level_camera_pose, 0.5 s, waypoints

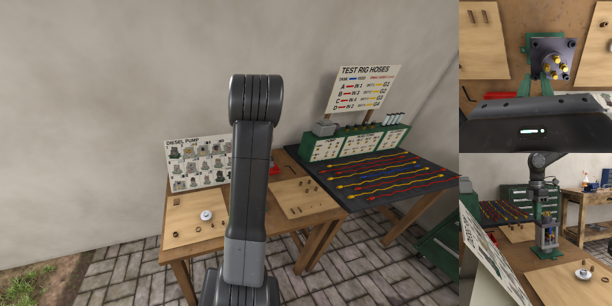R 145 538 598, 0 100 0, -94 0 -33, 19. Base. Camera 700, 0 55 84, 100 0 0
R536634400500600500406500467019 B500500500

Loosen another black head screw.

R536634399500600500406500467000
